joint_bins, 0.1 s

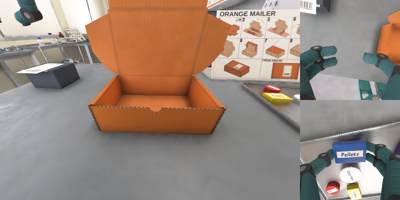R joints 103 94 -120 86 -68 60 21, 421 -548 35, -1 -1 -100, -95 31 0, 55, tips 0 -36 145, 12 36 146, -12 36 147. L joints 94 84 -65 127 -87 87 -23, 417 246 198, 26 3 -97, 1 -100 -3, 45, tips 0 32 130, 12 -30 130, -12 -30 130. Torso joints 470. Base. Head 0 34. Camera 197 0 188, 82 0 -57, 0 -100 0

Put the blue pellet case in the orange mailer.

136 133 133 129 126 142 129 81 128 128 128 128 128 128 128 128 128 128 127 128 127 128 128 128 91 128 128 128 128 128 128 128 128 128 128 128 128 128 128 128
